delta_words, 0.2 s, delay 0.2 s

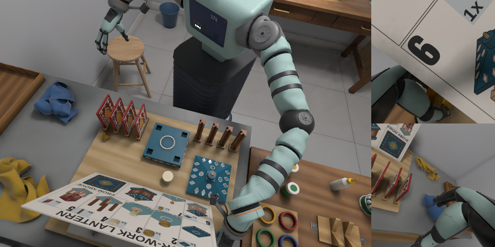R -211 491 589, 0 100 0, -70 0 -71, 81, tips 13 -10 103, 18 89 104, 3 90 105. L 140 709 -19, 0 100 0, 38 0 92, 40, tips 13 -12 104, 18 -64 105, 3 -65 105. Base. Camera 1543, 6 87 50, 100 -7 0

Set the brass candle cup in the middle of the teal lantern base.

R right 0 L up 3 close 15t500492499i499506499m500505499 B500500500
